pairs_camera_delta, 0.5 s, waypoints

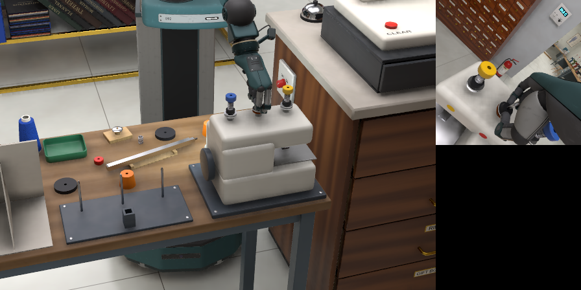R 97 -85 1694, -2 83 56, 32 54 -78, 9, tips 17 29 106, 18 61 108, 6 44 70. Camera 1090, 2 -83 -56

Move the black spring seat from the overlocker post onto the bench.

position x=+0 y=-15 z=-10 grip=-9 thumb thumb_x=+0 thumb_y=+3 thumb_z=-1 index index_x=+1 index_y=-4 index_z=-1 middle middle_x=+0 middle_y=+0 middle_z=-6
